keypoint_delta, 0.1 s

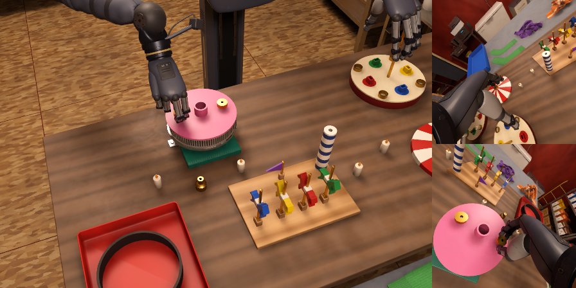R -105 727 733, 0 100 1, 36 1 -93, 18, tips 16 31 124, 23 65 125, 7 63 125, -10 43 56, -22 42 51. L 363 585 807, 0 100 0, -36 0 93, 96, tips 15 12 123, 21 -106 124, 4 -106 125, -13 -107 122, -28 -104 102. Base. Camera 833, -1 76 65, 100 2 0

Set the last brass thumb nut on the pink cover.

R500502500505499486495499514t501517495i499490497m500492497r500500500l500500500 L500500500 B500500500
